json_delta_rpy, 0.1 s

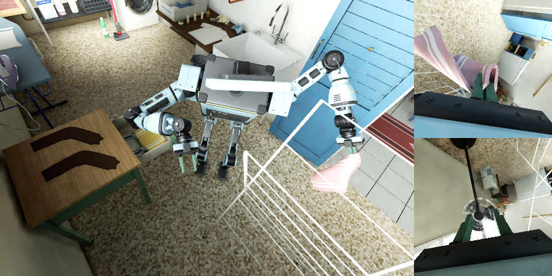R 541 -134 968, 82 38 -43, -42 91 0, 44. L 249 704 951, 49 58 -65, 29 59 75, 4. Base. Camera 960 -61 1806, -59 -3 -81, -18 98 10

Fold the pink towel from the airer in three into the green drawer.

{"left": {"position": {"x": -2.8, "y": -4.6, "z": -1.3}, "rotation": {"roll": -2.3, "pitch": 1.7, "yaw": -0.1}}}
